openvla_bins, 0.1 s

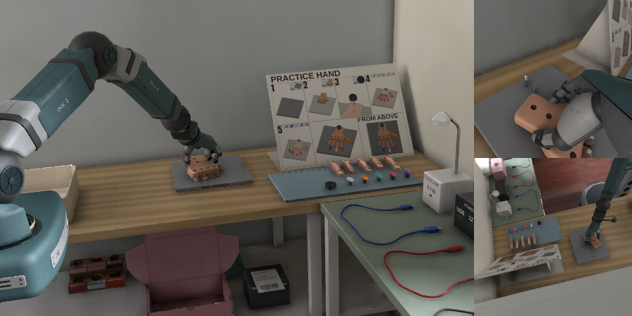R -116 13 1672, -23 71 67, 87 -16 47, 52, tips 18 18 125, 21 81 126, 5 88 125. Base. Camera 591, -6 -94 -32

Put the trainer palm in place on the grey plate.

127 128 128 128 128 128 98 128 128 128 128 128 128 128 128 128 128 128 128
